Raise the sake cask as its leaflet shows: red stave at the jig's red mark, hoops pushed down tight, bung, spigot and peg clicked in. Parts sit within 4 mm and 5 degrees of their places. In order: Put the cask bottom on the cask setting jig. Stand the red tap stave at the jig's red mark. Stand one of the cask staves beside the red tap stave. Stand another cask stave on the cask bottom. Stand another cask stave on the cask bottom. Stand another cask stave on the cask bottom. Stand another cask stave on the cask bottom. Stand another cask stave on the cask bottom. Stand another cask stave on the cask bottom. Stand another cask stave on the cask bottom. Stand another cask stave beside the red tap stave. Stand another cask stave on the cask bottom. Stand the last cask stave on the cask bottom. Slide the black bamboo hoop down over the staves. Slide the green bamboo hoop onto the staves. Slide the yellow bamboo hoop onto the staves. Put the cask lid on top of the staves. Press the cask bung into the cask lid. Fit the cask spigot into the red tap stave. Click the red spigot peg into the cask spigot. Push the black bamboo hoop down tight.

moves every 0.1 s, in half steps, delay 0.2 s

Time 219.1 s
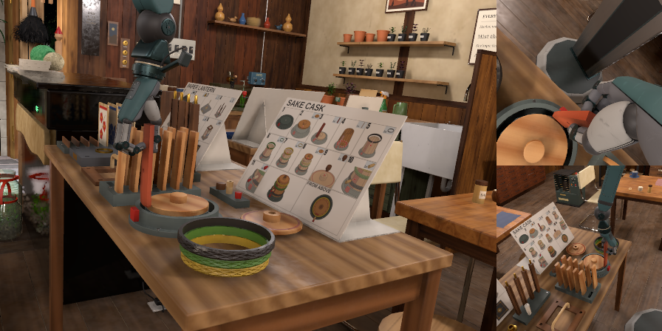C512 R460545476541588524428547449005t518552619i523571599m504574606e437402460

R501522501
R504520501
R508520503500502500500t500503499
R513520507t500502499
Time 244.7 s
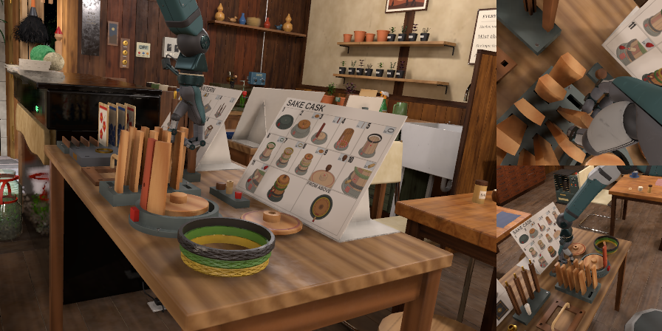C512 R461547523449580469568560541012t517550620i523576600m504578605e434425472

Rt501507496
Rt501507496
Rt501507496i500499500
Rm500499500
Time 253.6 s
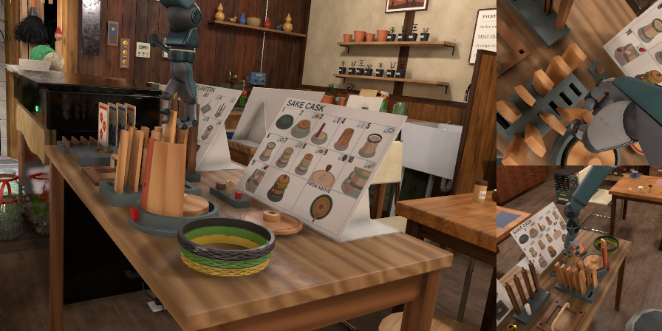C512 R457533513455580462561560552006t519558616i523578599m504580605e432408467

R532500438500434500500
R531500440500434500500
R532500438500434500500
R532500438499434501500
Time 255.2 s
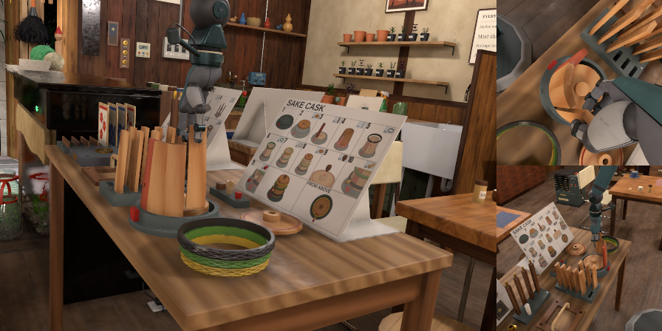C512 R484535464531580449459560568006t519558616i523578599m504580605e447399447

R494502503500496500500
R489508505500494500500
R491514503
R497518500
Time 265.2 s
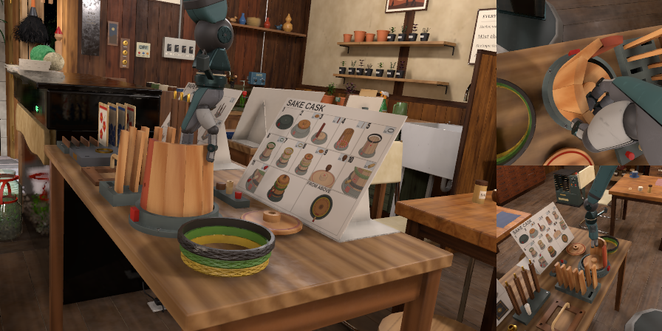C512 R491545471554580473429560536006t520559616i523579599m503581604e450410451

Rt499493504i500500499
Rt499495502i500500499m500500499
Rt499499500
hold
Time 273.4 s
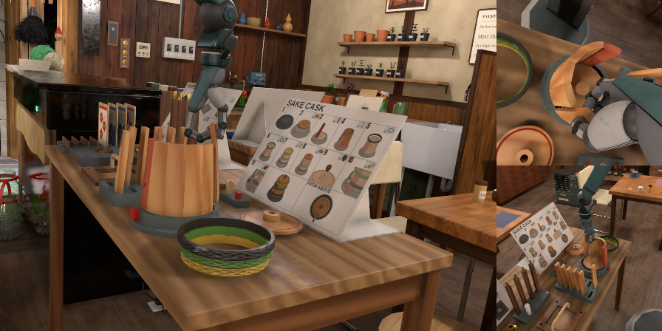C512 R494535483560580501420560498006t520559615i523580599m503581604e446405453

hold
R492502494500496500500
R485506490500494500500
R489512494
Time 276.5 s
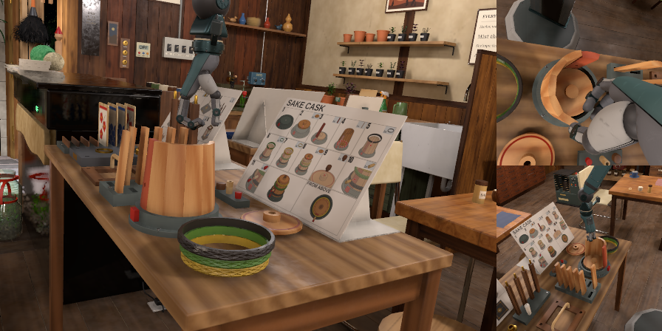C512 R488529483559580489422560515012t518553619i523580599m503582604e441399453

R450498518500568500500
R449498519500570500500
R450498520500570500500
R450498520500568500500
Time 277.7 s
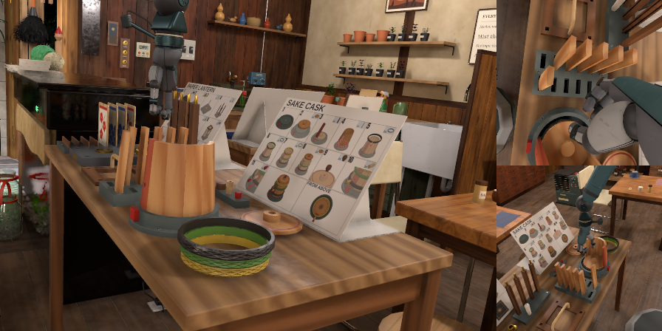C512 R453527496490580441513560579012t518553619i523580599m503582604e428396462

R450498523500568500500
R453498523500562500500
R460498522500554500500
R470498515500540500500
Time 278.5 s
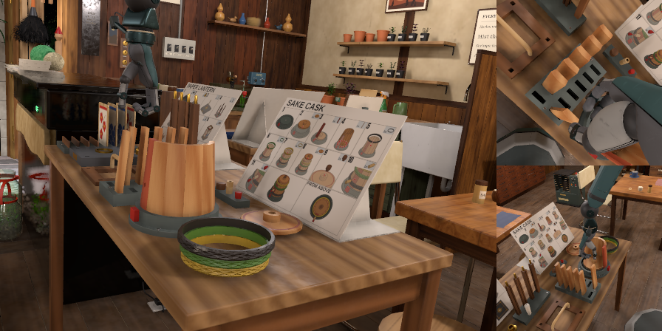C512 R433527506449580468568560542012t518553619i523580599m503582604e420393465

hold
R500510500t512503499i500493500m501493500
R500520500t532513492i500496499m501496499
R500524500t541524480i500496498m501496498
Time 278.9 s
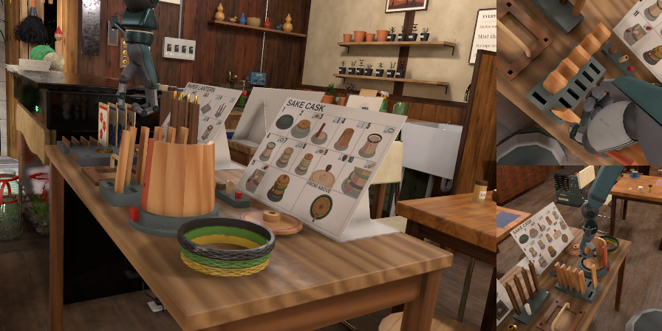C512 R433527506448580469568560541012t519553619i523579599m503582604e420393465

R501520501t534534467i500495501m501495501
R500512500t517532466
Rt504521478
Rt499510490
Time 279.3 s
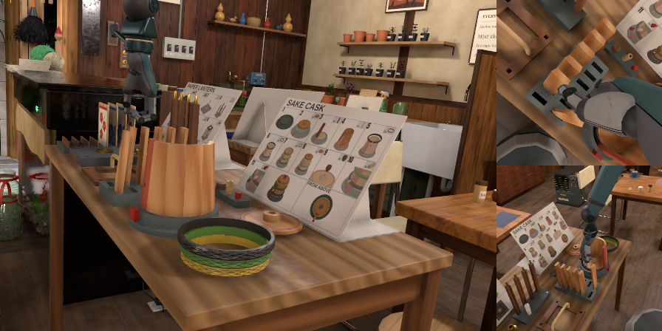C512 R433532506448580468568561541000t567586589i523572599m505574605e421397467

Rt498503499i500499500
Rt502492506
Rt501490507
Rt504489505
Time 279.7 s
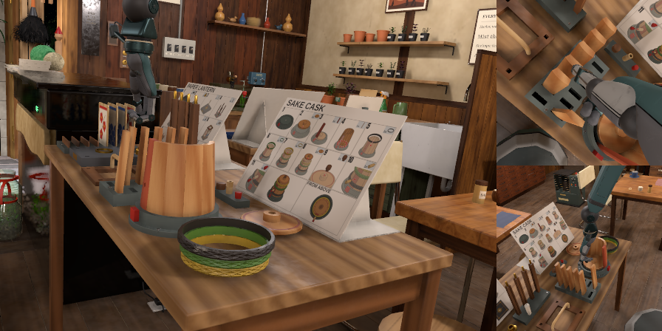C512 R433532506448580468568560541000t566595580i523570600m505572605e421397467

Rt525468507
Rt527465506
Rt522463506
Rt507467507
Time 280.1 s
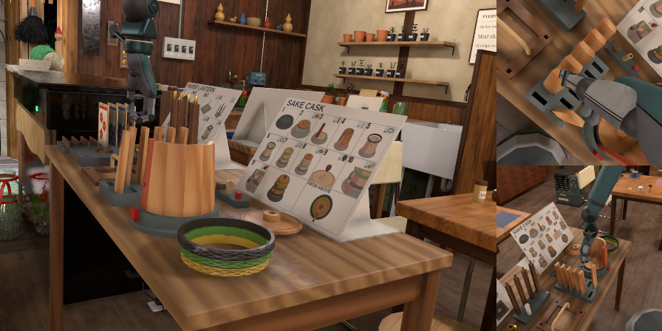C512 R433532506448580468568560541000t581574589i523570599m505572605e421397467

Rt501469507
Rt499470506
Rt499470501
Rt497470500
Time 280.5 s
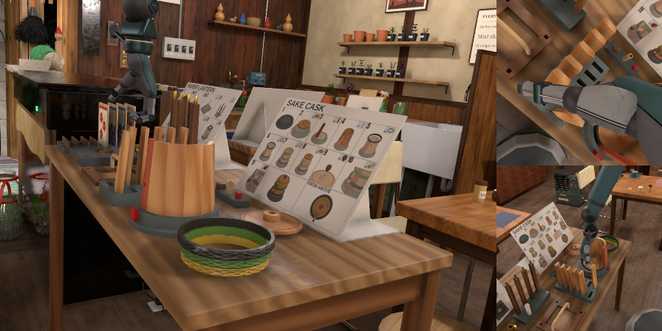C512 R433532506448580469568560541024t593532598i523570599m505572605e421397467

Rt492473502
hold
Rt488489506
R501504499t485493509
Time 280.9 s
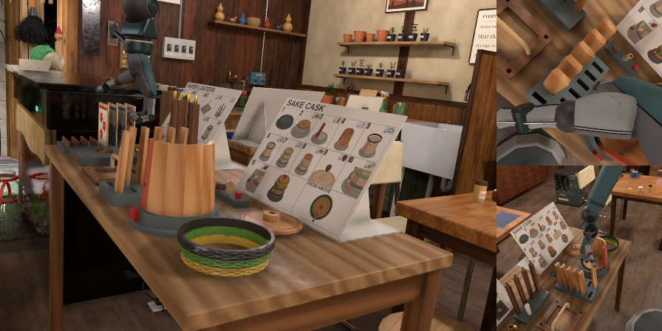C512 R433532506448580469568560541059t588497601i523570599m505572605e421397467

R501510499t483495510
R500512500t482497509
R500512500t482498508
R500512500t481498507
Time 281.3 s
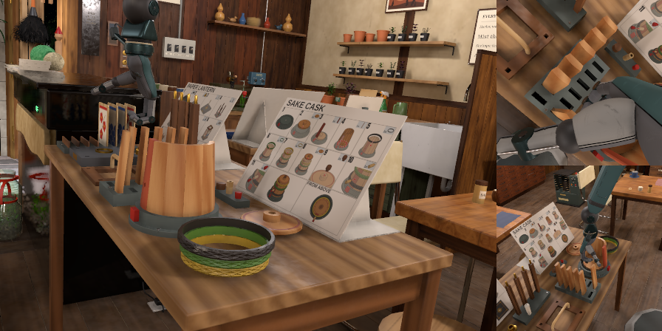C512 R433533506448580468568560541068t570488611i523570599m505572605e421397468

R500510500t481499506
Rt480500505
Rt480500504
Rt480501503
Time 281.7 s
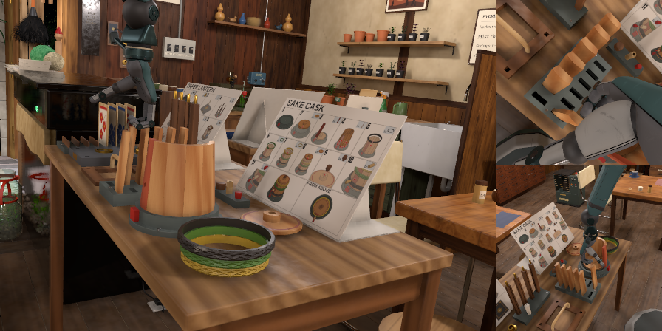C512 R433535506448580468568561541070t546486620i523570599m505572605e422399469

Rt480501501
Rt485502501
Rt491501500
hold
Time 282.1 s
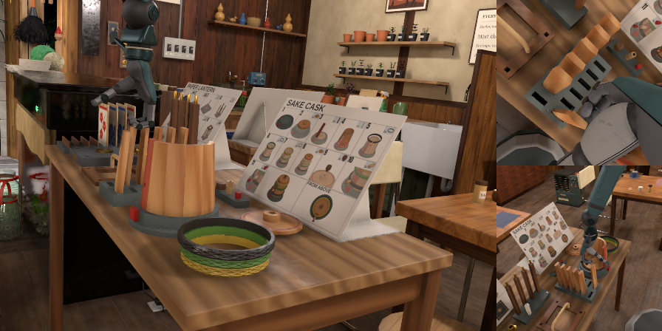C512 R433535506448580468568560541069t521487623i523570599m505572605e422399469

Rt499500500
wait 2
Rt500517502
Rt499528503
Rt499541502
Rt500537498
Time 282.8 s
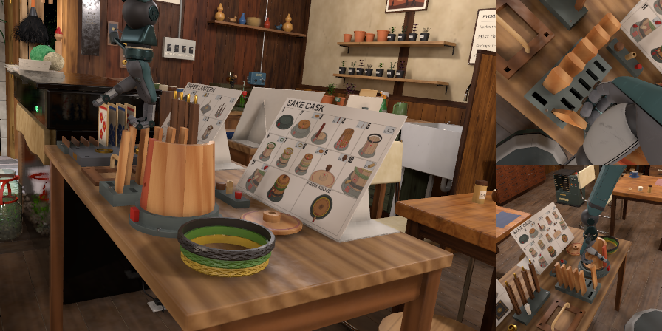C512 R433535506448580469568560541065t515491624i523570599m505572605e422399469

Rt502532496
hold
hold
hold
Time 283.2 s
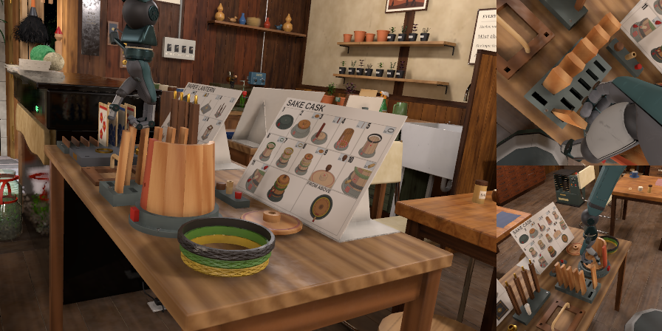C512 R433535506448580468568560541020t515536624i523570599m505572605e422399469

Rt500501500
hold
hold
R503514500
R506530503500502500500
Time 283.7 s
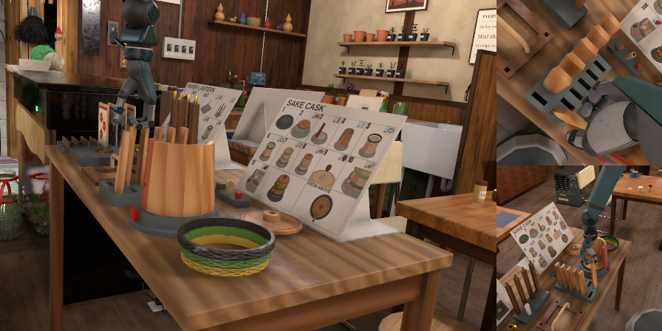C512 R433535506448580469568560541011t516545623i523570599m505572605e422399469

R504542501
R499544499
R492536494
R489526491501498499500
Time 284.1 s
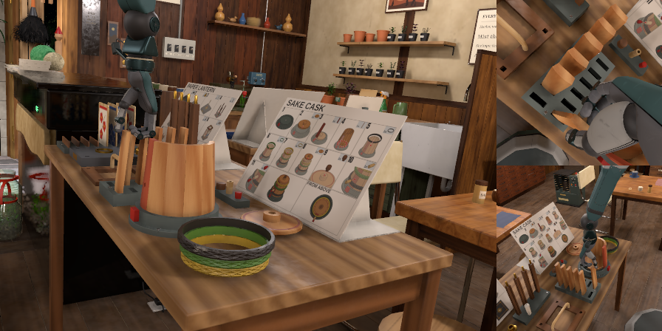C512 R434542506448579469568561540011t516545623i523570599m505572605e423404471

R490512493
hold
R500500500
hold
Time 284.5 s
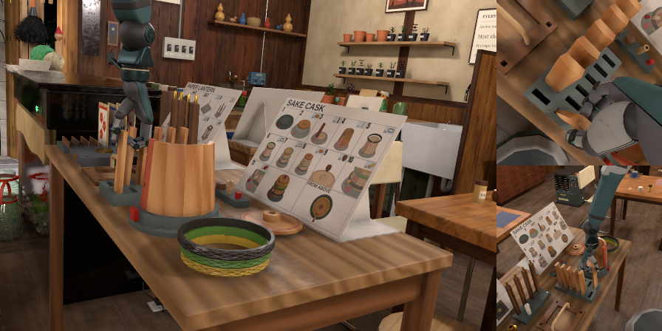C512 R432547505449580469568560541011t516545623i523570599m505572605e423408472

Rt502508497
hold
Rt502507497
Rt501507496
Rt501507496
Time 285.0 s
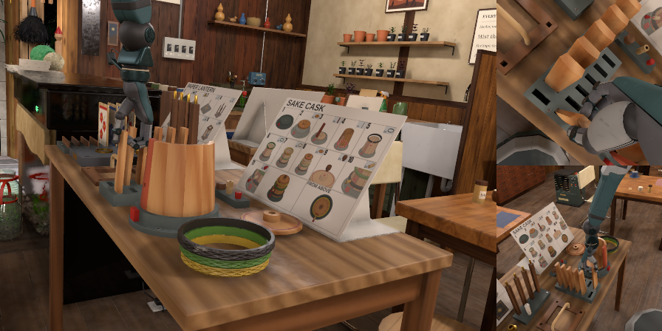C512 R432547505449580469568560542005t518552620i523570599m505573605e423408472

Rt501507496
Rt501507496
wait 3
R500480500
R503458497500498500500
R512440483500488500500
R525430471499474501500
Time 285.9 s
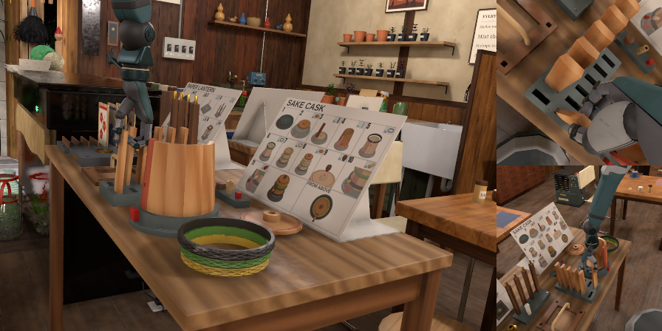C512 R432545505449580469568560542005t518552619i523571599m505573605e423407472

R537444467499454501500
R543466467500436500500
R541486477500430500500
R534496489499430501500
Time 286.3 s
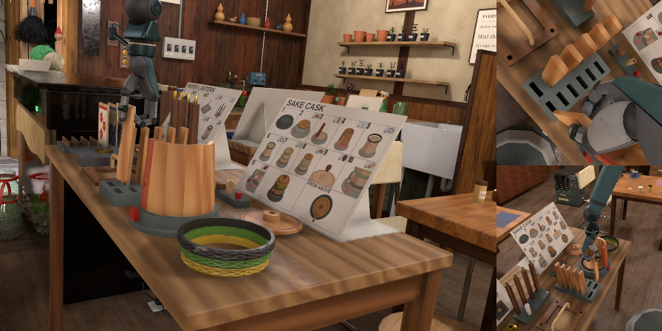C512 R439532499459580457555560558005t518552619i523571599m505573605e425395464

R530500493499430501500
R530500493500428500500
R531500495500428500500
R531500495500430500500
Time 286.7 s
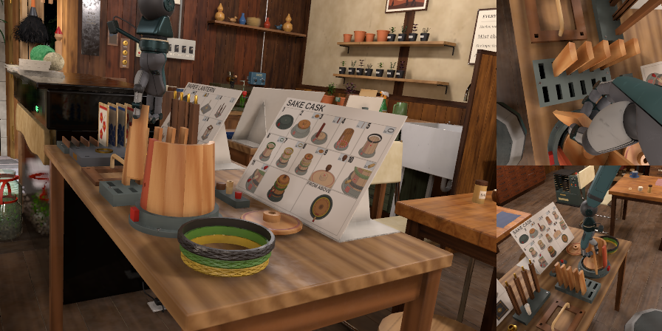C512 R446530496482580442523560576005t518552619i523571599m505573605e426396464

R530500493500430500500
R530500493500430500500
R530500493500430500500
R531500492500430500500
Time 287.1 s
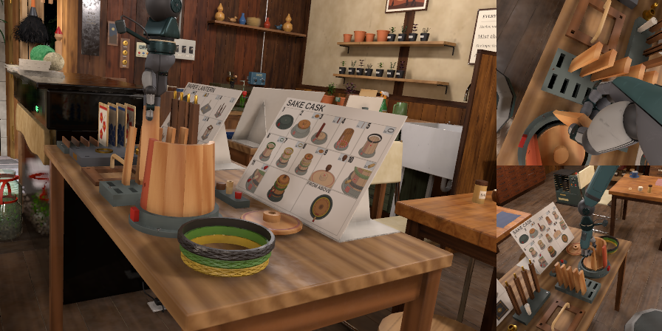C512 R454531494514580442481560578005t518552619i523571599m505573605e428397463

R531500492500430500500
R533500493500430500500
R533500493500430500500
R533500493500428500500
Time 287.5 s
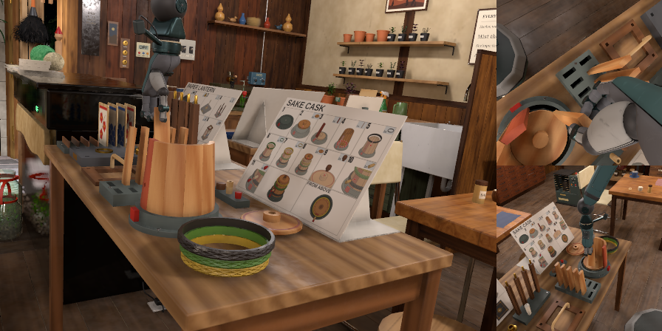C512 R462531493542580457444560557005t518552619i523571599m505573605e430398462

R533500491500428500500
R533498491500430500500
R534498492500430500500
R535500493500430500500
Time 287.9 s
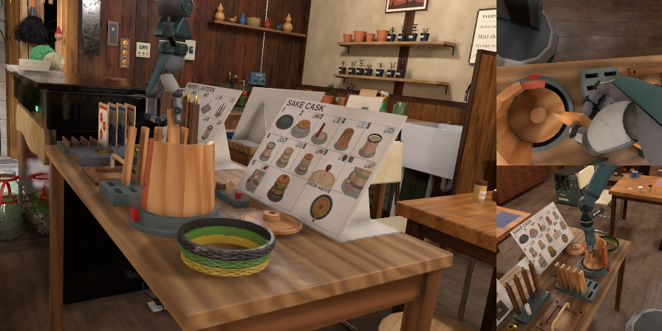C512 R471531493559580488422560515005t518552619i523571599m505573605e433398460

R535500493500430500500
R538502494500432500500
R544510496500448500500
R548518501500466500500
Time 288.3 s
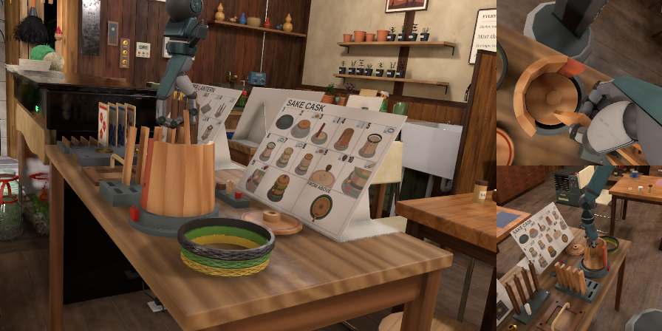C512 R477531493558580516423560478005t518552619i523571599m505573605e436398458

R545518504
R535518505
R518510505
R506502500
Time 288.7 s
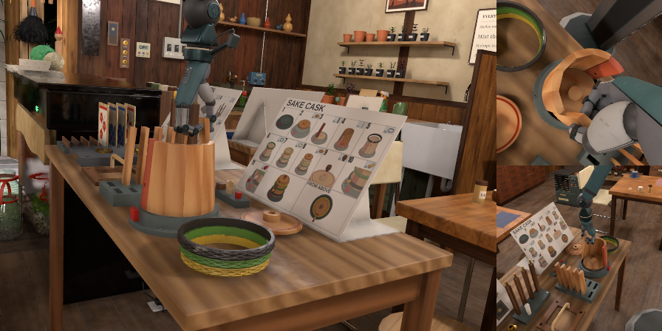C512 R487534493551580531432560458005t518552619i523571599m505573605e441403456

hold
hold
hold
hold
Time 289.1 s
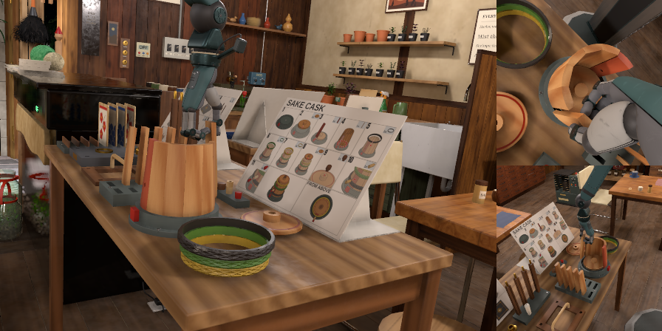C512 R489535493551580531432560458005t518552619i523571599m505573605e442405456

R494504491500496500500
R490508484500494500500
R495512489
R499518496500498500500
R500524500
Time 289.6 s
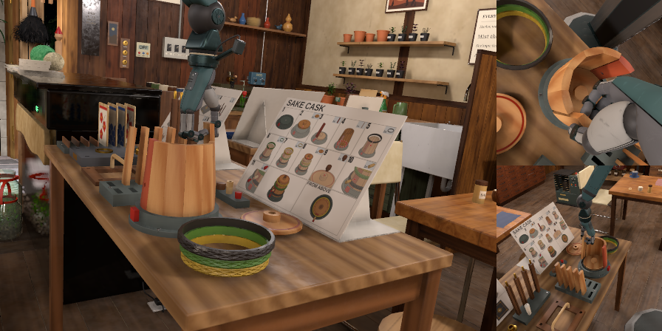C512 R488536492550580533433560457005t518552619i523571599m505573605e443405456

R503526503
R507528504
R507532504
R506520503
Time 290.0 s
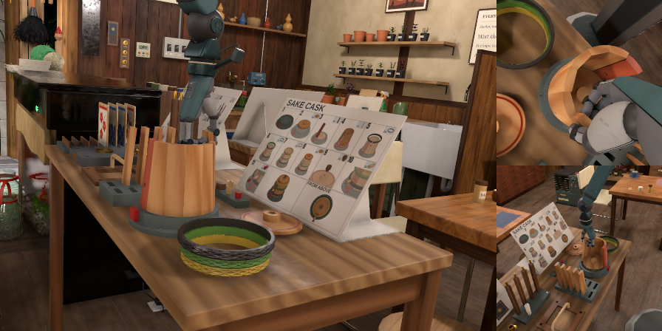C512 R489541492550580533433560456005t518552619i523571599m505573605e444408457

hold
hold
Rt499492503m500499500
hold
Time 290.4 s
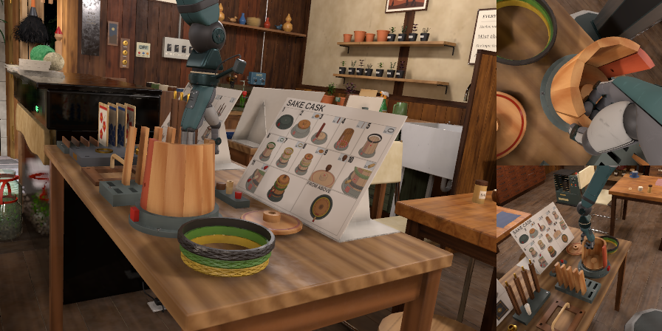C512 R490545492550580533433560456005t518552619i523571599m505573605e445412458

Ri500501500
Rt499495502i500501500m500501500
Rt499499501
hold
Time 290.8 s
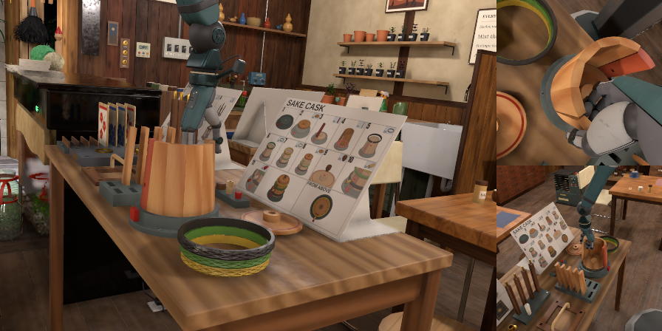C512 R490545492550580533433560456012t517545622i523571599m505573605e445412458

hold
Rt500501500
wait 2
R499480499
R499458499500502500500
R496434504500510500500
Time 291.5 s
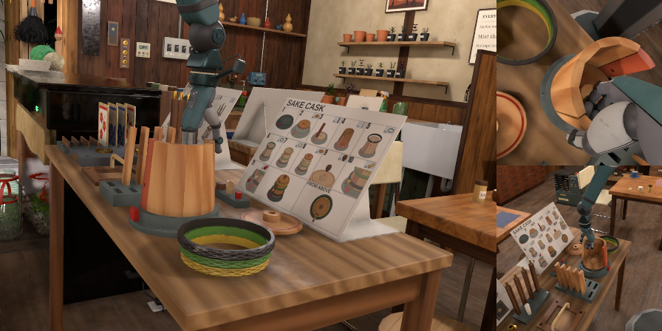C512 R489545492550580533433560456012t516545623i523571599m505574605e445412458

R493424510500520500500
R488450522500542500500
R487482535500562500500
R488500542500570500500
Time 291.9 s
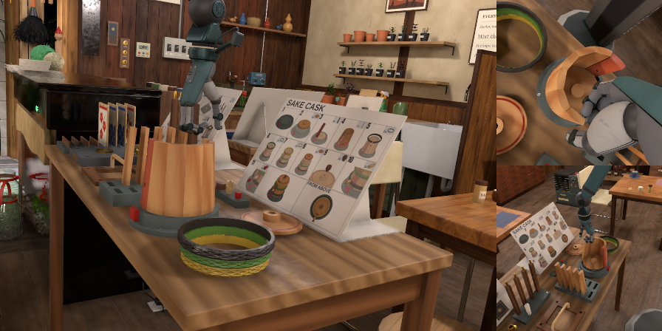C512 R488531493554580527429560465012t516545623i523571599m505574605e441402456

R487502541500572500500
R484500538500572500500
R484500538500572500500
R484502538500572500500
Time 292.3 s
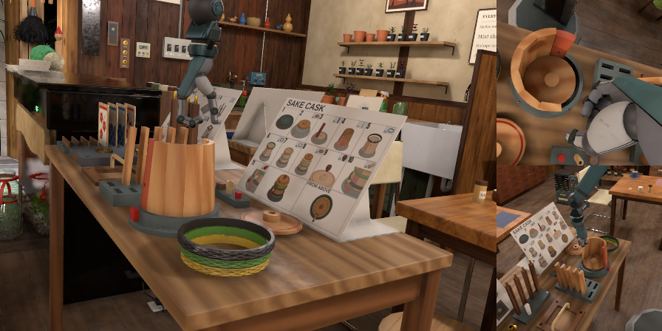C512 R485530502560580492421560511012t516545623i523571599m505574605e438406462

R482502539500572500500
R481500538500572500500
R482500536500572500500
R481500538501570499500
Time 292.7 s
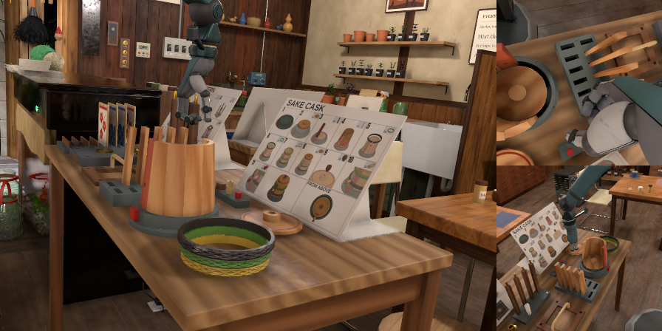C512 R481530509546580462438560550012t516545623i523571599m505574605e436412466

R481500538501570499500
R481500541500572500500
R481500541500572500500
R481500541500572500500
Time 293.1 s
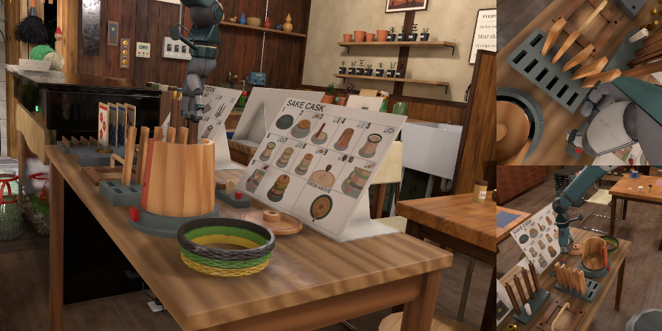C512 R476530516524580445467560573012t516545623i523571599m505574605e435416468

R481500541501572499500
R481500541501572499500
R482500542500572500500
R481502544500572500500
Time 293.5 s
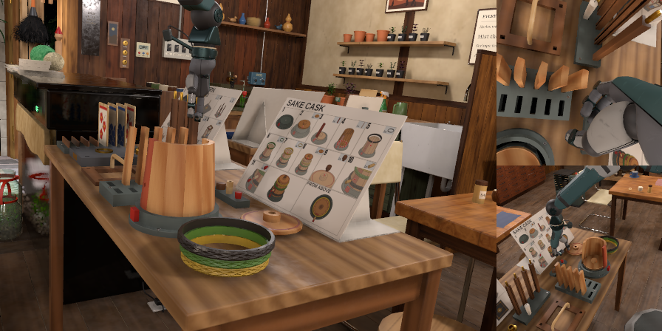C512 R471530525492580440510560579012t516545623i523571599m505574605e434422471

R481500544500572500500
R481500544500572500500
R482504542501568499500
R487524532501552499500
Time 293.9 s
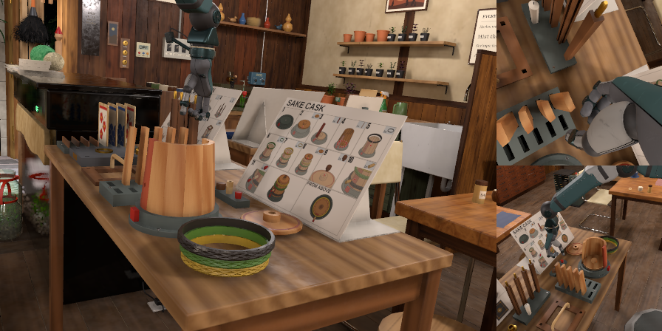C512 R465530536459579455554561559012t516545623i523571599m505574605e432429474

R493546521500534500500
R497558511500518500500
R499556504
R494546497
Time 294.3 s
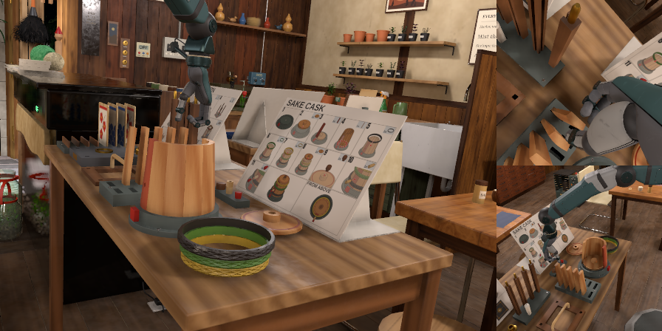C512 R463539542448579468568561541012t516545623i523571599m505574605e431439476

R492536494
R494520494
hold
hold
